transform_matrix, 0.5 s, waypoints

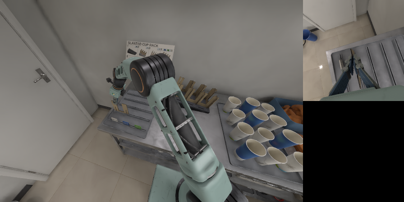R 414 572 1004, 1 37 -93, 100 -3 0, 3. Base. Head 17 47. Camera -4 159 1570, 65 20 -73, 29 -96 0
matrix: 0.030 0.999 0.011 0.414 0.927 -0.032 0.374 0.572 0.374 -0.002 -0.928 1.004; gripper: 0.003
base: 0.000 0.000 0.000
head: 0.297 0.819

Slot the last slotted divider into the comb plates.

matrix: 0.189 0.981 0.053 0.450 0.901 -0.194 0.388 0.520 0.391 -0.026 -0.920 1.065; gripper: 0.000
